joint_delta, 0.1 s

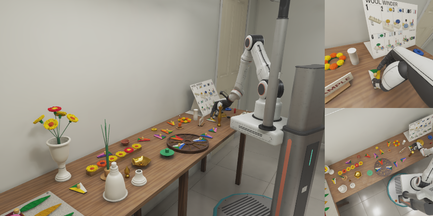R joints 21 37 125 -35 -34 67, 613 -77 44, 17 42 -89, 91 -41 -2, 21, tips 22 36 176, 22 96 178, 9 62 105, -14 57 93, -30 56 84. Torso joints 578. Base. Camera -822 1272 681, 82 -49 -29, -51 -86 1

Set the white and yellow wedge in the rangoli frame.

R494512493516496490495t500503501i500494500m500500500r500501499l500500499
